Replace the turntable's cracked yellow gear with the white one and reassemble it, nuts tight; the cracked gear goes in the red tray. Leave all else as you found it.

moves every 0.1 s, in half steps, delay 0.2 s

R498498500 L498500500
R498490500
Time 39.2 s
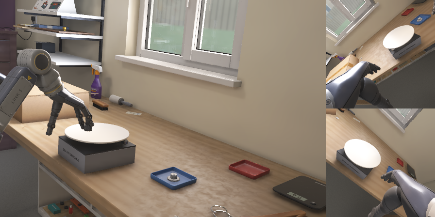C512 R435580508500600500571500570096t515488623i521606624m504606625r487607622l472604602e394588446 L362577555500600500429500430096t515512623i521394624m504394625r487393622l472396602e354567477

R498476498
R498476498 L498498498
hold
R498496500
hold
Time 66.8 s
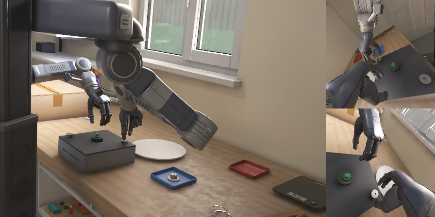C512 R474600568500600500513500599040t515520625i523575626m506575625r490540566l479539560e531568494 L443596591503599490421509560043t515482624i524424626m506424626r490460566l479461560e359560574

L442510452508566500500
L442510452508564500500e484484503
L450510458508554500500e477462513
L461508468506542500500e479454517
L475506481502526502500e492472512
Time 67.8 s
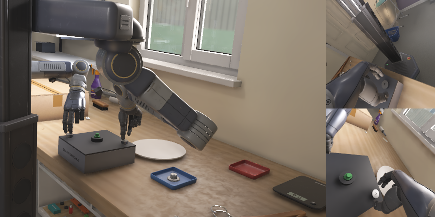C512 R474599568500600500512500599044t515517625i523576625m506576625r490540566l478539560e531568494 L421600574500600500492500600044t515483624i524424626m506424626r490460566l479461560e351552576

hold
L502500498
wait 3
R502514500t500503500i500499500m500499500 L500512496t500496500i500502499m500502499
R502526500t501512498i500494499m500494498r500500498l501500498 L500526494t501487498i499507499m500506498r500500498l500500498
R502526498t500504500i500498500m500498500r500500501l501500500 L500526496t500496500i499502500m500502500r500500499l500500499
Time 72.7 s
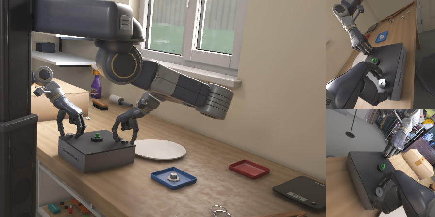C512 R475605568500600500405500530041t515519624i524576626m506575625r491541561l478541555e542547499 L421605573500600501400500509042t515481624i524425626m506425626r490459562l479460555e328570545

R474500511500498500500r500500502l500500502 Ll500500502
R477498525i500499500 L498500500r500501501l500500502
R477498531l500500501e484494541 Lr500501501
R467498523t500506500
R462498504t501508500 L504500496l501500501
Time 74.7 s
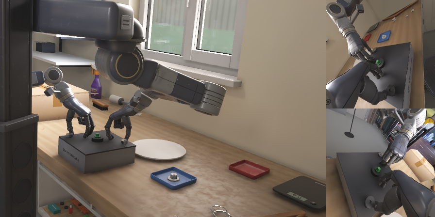C512 R466606575500600500404500529043t512517624i524575625m506575625r491540566l479539560e538546509 L428605577500600500400500509040t514479624i524425625m506424625r490460566l479460559e333570552

R516500461t504500501i500501500 L524498461t507499500
R529502471t505496501 L537498475t508494500
R536502489t504493501 L540498496t505490500
R535502513t502491501 L531500519t501489500
R525502533t499491501 L515500535t498493499
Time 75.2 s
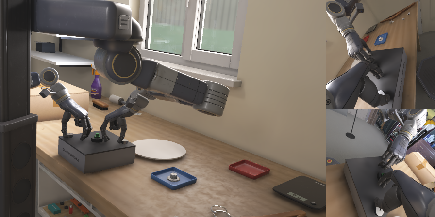C512 R465605566500600500404500529034t515526624i524575625m506575625r491540566l479539560e541546503 L429605568500600500400500509050t517490625i524425625m506425625r490460566l479460559e333572549

R506500544t495493500e489496532 L496502542
R488500544t492497500 L481502535t496501500m500497501
R471500529t492504500 L465500519t496504500m500499500e478490491
R462498506t495508500 L460500498t496506501
R465496483t499508500 L469498475t498506501
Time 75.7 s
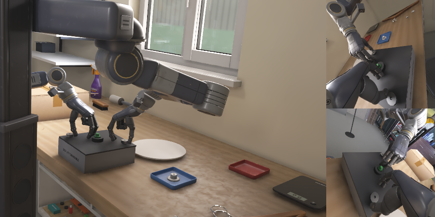C512 R470606573500600500404500529051t517509625i524575625m506575625r491540566l479539560e539546506 L432605576500600500400500509035t518475623i524425625m506425625r490460566l479460559e336571554

R475496465t503508499i499497500m500497500 L486498459
R496500456t506502500i499500500m500500501 L506498456t503503500
R516502459t507498500i500501500e515498467 L524498461t506500500
R531502471t507495501e515494469 L537498475t508495500
R538502492t504493501m500501500 L540498494t506490500
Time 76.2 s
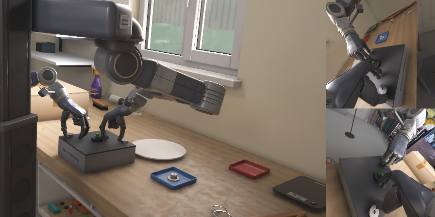C512 R463605570500600500404500529035t510523623i523573625m506574625r491540566l479539560e539546507 L426605571500600500400500509048t509488624i524425625m506424625r490460566l479460559e331572548

R535500513 L533498519t502488500
R523500531t499496501 L519498535t498491499
R500500540 L496502542t497495499
R485498537t496501500 L479502533t497498500
R469498525t496505500 L465500519t496502500
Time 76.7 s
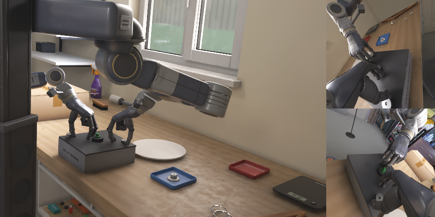C512 R471605569500600500404500529046t520515625i524575625m507576626r491540566l479539560e541546502 L433605572500600500400500509039t519479624i524425625m506426625r490460566l479460559e337572553

R464498511t496508499 L466498503t497505501
Rt499510499 L478500497t498508501
R490498496t502509499 Lt500509501
Rt501504500 Lt502506501
R500498498t501500500 Lt502503500
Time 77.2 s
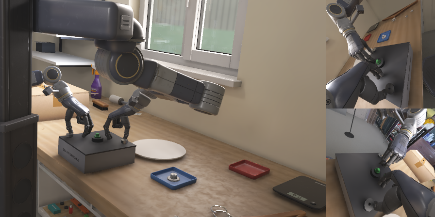C512 R466605575500600500404500529043t513517624i524575625m507576626r491540566l479539560e538546509 L427605577500600500400500509038t513478624i524425625m506424625r490460566l479460559e333571551

Rt501498500 Lt502500500
Rt501497500 L498498498
R490498488t501497500e502492500 L493498486t501498500
R481498473 L487498469
R488498459500502500500t503498501 L498500460
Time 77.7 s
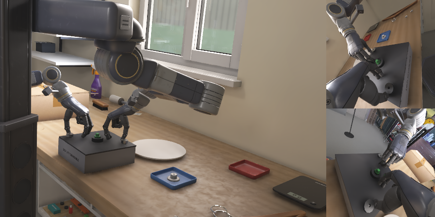C512 R465605575500600500404500529041t514520624i524575625m507576626r491540566l479539560e537546509 L427605577500600500400500509043t514483624i524425625m506424625r490460566l479460559e333571551

R504498452t505498501 L514498455t505498500e502506496
R522500461t506495501 L529498463t507494500e514504513
R537502479 L541498482t507490500
R536502503t501497500 L538500509t503489499
R529500523t498499500 L525500529t500493499
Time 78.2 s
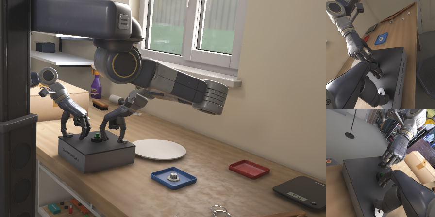C512 R464605567500600500404500530041t516519625i524575625m507576626r491540566l479539560e540545504 L428605569500600500400500509049t516489625i524425625m506424625r490460566l479460559e332572548

R511500534t497501500e493496522 L503500538t497500500
R492498540 L487502537t497503500
R475496533t495506500 L471500525t497505500
R461498516t496508499 L462500510t497506501
R460498492t499509499 L465500487t498506501
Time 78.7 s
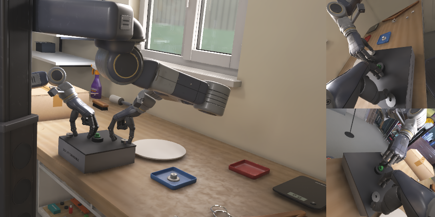C512 R471605572500600500405500530048t517512625i524575625m507576626r491540566l479539560e540545505 L433605575500600500400500509037t517477624i524425625m506425625r490460566l479460559e337571554

R469498473t501506499 L475498467t500505501
R488498461t502503500e509494486 L496496458t502503500
R506500456t503500500 L516498457
R521500467t502496501 L529500469t505496500
R533500483 L539498486t504492500
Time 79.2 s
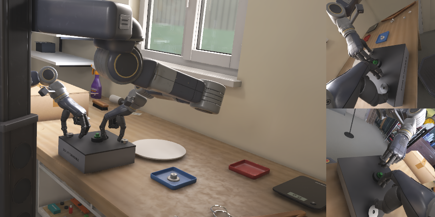C512 R463605571500600500405500530037t513523624i524575625m507576626r491540566l479539560e539545508 L425605572500600500400500509048t511487625i524425625m506424625r490460566l479460559e332572547

R536500503t500494501 L536498509t502490500
R529500523 L527498529t499490500e521490533
R514500539t497495500 L506500540t496492499e507486524
R496500546 L488502544t494496500
R477498537t493502499 L471502531t494500500
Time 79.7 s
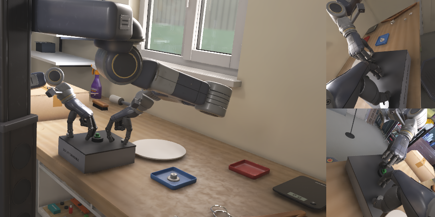C512 R470605567500600500405500530041t520519625i524575625m507576626r491540566l479539560e541545502 L433604570500600500400500509041t520482625i524425625m506427625r490460566l479460559e337573552

R461498518t494507499e487494534 L461500512t495504500
R460496492t498508499 L466498487t499505500
R469496473t501506500 L477496467t501504500
R488498461t502504500 L496498458t503504501
R506500456t505501501 L514498455t506502501
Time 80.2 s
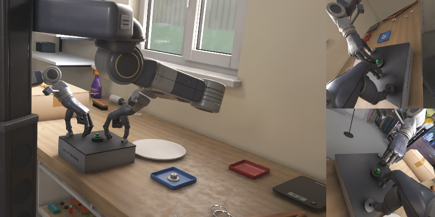C512 R465605574500600500405500530043t511517624i524575625m507576626r491540566l479539560e538545509 L427605576500600500400500509038t511478624i524425625m506424625r490460566l479460559e333571550

R523500465t505498501 L531498465t509497500
R535502479t505495501 L541498482t508492500
R536502503t502495501 L538500507t504489499
R531500525t500494500e500494506 L527500529t500492499
R513500537t498496500 L504500540t497496500
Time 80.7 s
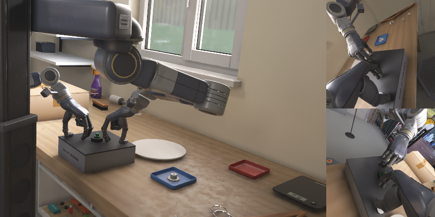C512 R466605566500600500404500530038t517523624i524575625m507576626r491540566l479539560e541545502 L430604568500600500400500509047t518486625i524425625m506424625r490460566l479460559e334574549

R494498544t495497500 L486502539t497500500
R477498535t493502500 L471500527t495504500
R463498519t494508499 L462500508t496506501
R460498494t497510499 L463500487t497508501e475498475
R465496473t501510499 L473498467t500508501e477502473
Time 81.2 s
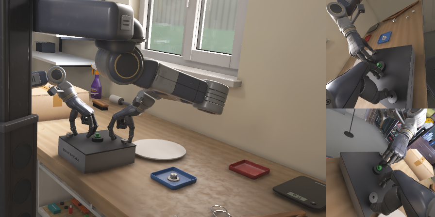C512 R469605574500600500405500530050t515510625i524575625m507576626r491540566l479539560e539545507 L431605576500600500400500509035t516475623i524425625m506424625r490460566l479460559e336572553

R484498459 L494498458
R504500454t505502501 L516498455t505502500
R521500463500500500500t506498501e515496469 L531498467t506498500
R535502479t505495501e513494472 L541498486t506493500
R534500503t503495501 L536498509t503490500
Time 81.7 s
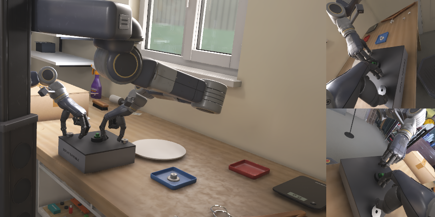C512 R463605569500600500404500530035t511525623i524575625m507576626r491540566l479539560e540545506 L426605570500600500400500509050t511490624i524425625m506424625r490460566l479460559e332573547

R529500523 L525498529t500489500
R511500536t499496501 L506500538t496492500
R494500544t495497500 L488500542t494496499
R477500535 L471500531t493500500
R461498520t493508499 L461502514t494504500
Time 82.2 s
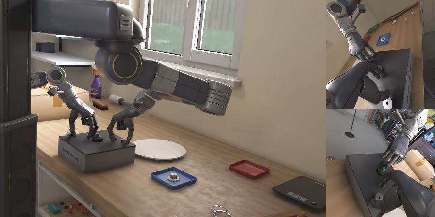C512 R471605570500600500405500530045t522515625i524575625m507576626r491540566l479539560e541545503 L433604572500600499400500509038t521478624i524425625m506425625r490460566l479460559e338573553

R466496505t496510499 L470500501t496506501
Rt500510499 Lt499507500
R496498496 Lt501504500
Rt502500500e500494504 Lt502502500
hold
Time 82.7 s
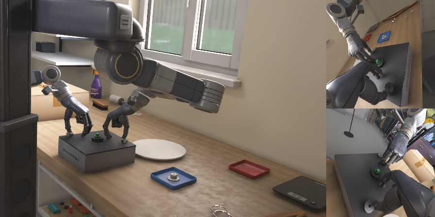C512 R465605575501600500404501530041t513519624i524575625m507576626r491540566l479539560e538545510 L427604577500600500400500509040t513480624i524425625m506424625r490460566l479460559e334572550

Rt502498501 Lt502500500
Rt502498501 Lt502499500
R491498486t502498501 L493500486
R483498471 L487500469
R488498457t504498500 L496500458t503500501e489506482
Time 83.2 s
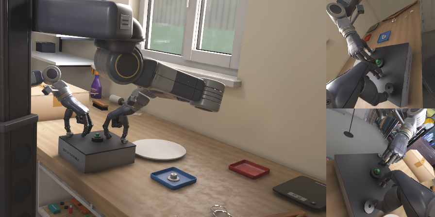C512 R465605575500600500404500530041t514519624i524575625m507576626r491540566l479539560e538544510 L427604577500600500400500509042t514482624i524425625m506424625r490460566l479460559e334572550

R504498452t506497500 L514500455t506499501e500506492
R524500461t506494500 L529500465t508495500e516506507
R537502479500500502500 L541498482t506491500e525506521
R534502503t499499500 L538498507500498500500t502490499e527500529
R527500525t497501500 L523500529t499496500e521494529
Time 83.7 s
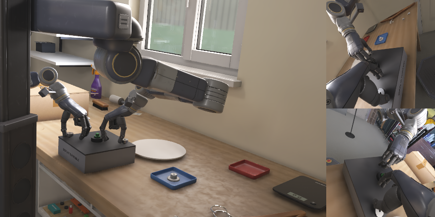C512 R465605567501600500404501529042t517518624i524575625m507576626r491540566l479539560e541544504 L428605569500600500400500509049t517489625i524425625m506424625r490460566l479460559e333574547

R509498534 L503500538t497500500
R491498538t497503500 L485502537t496502500
R475498531t496506500 L471500525t496505500
R461498514t499508500 L460500510t496507500
R460498492t502507500e493494520 L462500489t498509500
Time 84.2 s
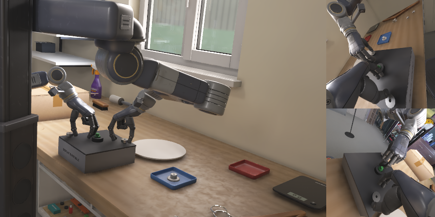C512 R470605572500600500404500529047t515513625i524575625m507576626r491540566l479539560e540545505 L433604575500600500400500509036t518476624i524425625m506425625r490460566l479460559e337573553

R469498473e502492502 L473500467
R488498459t503501500 L494498458t502504500
R506498456t503499500 L514498459t503501501
R521500467t502497500 L531498471t503497501
R533500483t500497500 L538500490t501494500
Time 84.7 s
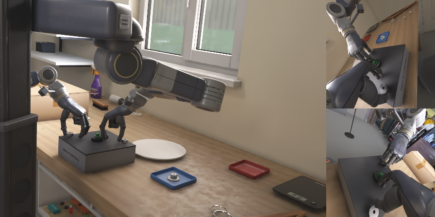C512 R463605570500600500404500529038t514522624i524575625m507576626r491540566l479539560e539544508 L425605572500600500400500508047t512487624i524425625m506424625r490460566l479460559e332574546

R532500505 L532500511t500495500
R525500523 L521500529t498496500
R511500534t499499500e491496526 L501500538t497498500
R492500542 L484502541m500497501
R475498533t497505500 L469500529
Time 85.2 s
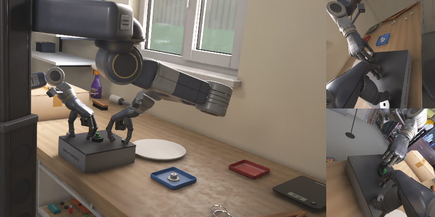C512 R470605568500600500404500529043t517517625i524575625m507576626r491540566l479539560e541545502 L434604571500600500400500508040t517481625i524425625m506427624r490460566l479460559e338574551

R461498514t499507500 L460500508t499504500
R462498493t502506500 L467498485t499503500e475498477
R469498473t503504499 L477496467
R488498459 L477498473t502501500
R506500456t503499500e515494473 L472500491t503498500
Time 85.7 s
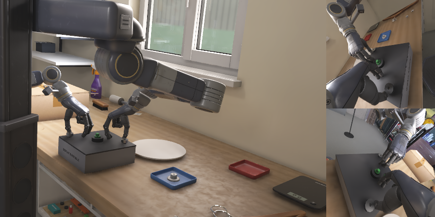C512 R465605575500600500404500529041t512520625i524575625m507576626r491540566l479539560e538545509 L427605576500600500400500508042t512482624i524425625m506424625r490460566l479460559e334573549

R521500467t502497500 L480500501
R531500483t501497501
R532500503t499497501 L498500500t501499500
R527498523
R511498534t498499500
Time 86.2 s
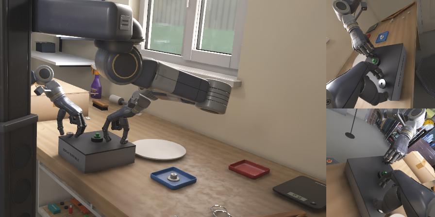C512 R467605566500600500404500529040t516520624i524575625m507576626r491540566l479539560e541544502 L422604573500600500400500508043t515483624i524425625m506424625r490460566l479460559e330573544

R492500540
R473500531t498505499
R461498514t500506499e485494535
R462498493t502506499
R469498473t503504500
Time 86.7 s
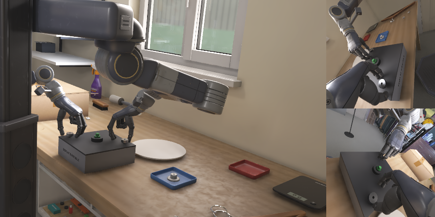C512 R469605574500600500404500529046t512515625i524575625m507576626r491540566l479539560e539545507 L422605573500600500400500508042t515482624i524425625m506424625r490460566l479460559e330573544

R488498461t504501500
R506500458
R521500467t502497501
R531500481t500497501e513494472
R532500503e506496488
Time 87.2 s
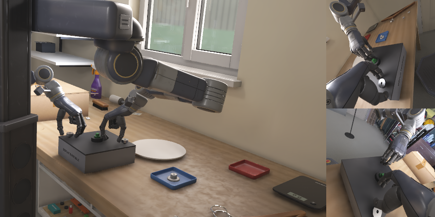C512 R464605568500600500404500529038t516522624i524575625m507576626r491540566l479539560e540544506 L421605573500600500400500508042t515482624i524425625m506424625r490460566l479460559e330573544

R527498521t499498500
R525498515
R528500501t497501500
R520500493t498502500
hold
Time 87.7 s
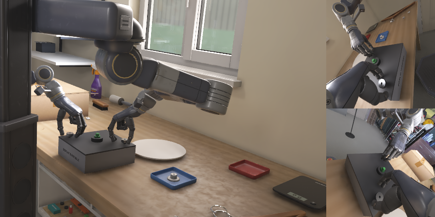C512 R472605569500600500404500529043t516517625i524575625m507576626r491540566l479539560e542544501 L421605573500600500400500508042t515482624i524425625m506424625r490460566l479460559e330573544

hold
hold
Rt501500500
hold
Rt500503500i500497500m500497500 Lt500497500i500502500m500503500
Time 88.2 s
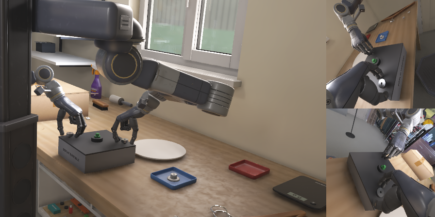C512 R474605568500600500404500529042t514519625i524575625m507576626r491540566l479539560e542544499 L421605573500600500400500508042t515482624i524425625m506424625r490460566l479460559e330573544

R500496500i500498500m500498500 Lm500502500
R500496502500500498500t500502500m500498500 L498498498500502500500t500498500
R500496502t500505500i500495500m500494500 Lt500495500i500505500m500505500
Rt500505500
Rt500505500i500495500m500494500 Lt500495500i500505500m500505500
Rt500505500i500495500m500494500 Lt500496500i500505500m500505500
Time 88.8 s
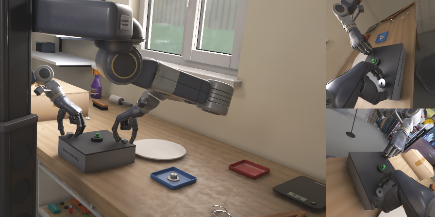C512 R474604568501600500404501529035t515522625i524572625m507572626r491540566l479539560e542544500 L421604573500600500400500509036t515479625i524428625m506428625r490460566l479460559e330573544

Rt500505500i500495500m500494500 Lt500496500i500505500m500505500
Rt500505500i500495500m500494500 Lt500495500i500505500m500505500
Rt500500499i500494500m500499499 Lt500495500i500505500m500505500
Rt500505498i500498499m500497498 Lt500499500i499501500m500501500
Rt501511497i499497498m499494497r499500498l500500498 Lt500494498i499503499m500503498r500500499
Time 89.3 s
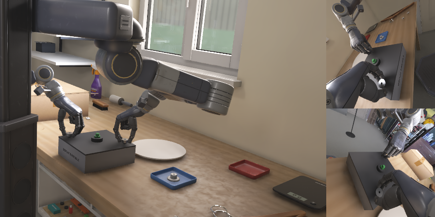C512 R474604569500600500404500529021t515528625i524564626m507564626r491540566l479539560e542544500 L421604573500600500400500509022t515472625i524435626m506436626r490460566l479460559e330573544

Rr500500497l501500497 Lt501489497i499505498m500505498r500500497l500500497
Ri499496499r500500497 Lt501486496i499507498m500506497
Rt501509498m500495498r500500497l501501497 Lr500500497
Rr500500497 Li499508498m500506498r500500497l501500498
Rr500500497l500500498 Lr500500497l501499498
